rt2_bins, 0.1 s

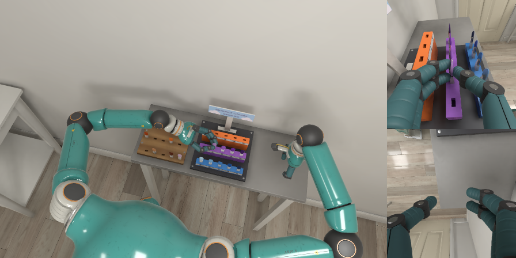R 454 -371 179, 1 0 -100, 99 11 1, 44, tips 0 -31 145, 12 30 146, -12 31 147. L 477 -92 98, 9 -88 -47, -99 -5 -11, 1, tips 0 9 145, 12 -8 147, -12 -9 146. Base. Camera -31 -174 1198, 44 14 -89, 34 -94 2

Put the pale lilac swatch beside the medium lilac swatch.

0 128 128 128 128 128 128 165 128 128 128 128 128 128 128 128 128 128 128 126 128 128 128 255 128 130 129 128 126 129 128 127 129 128 128 128
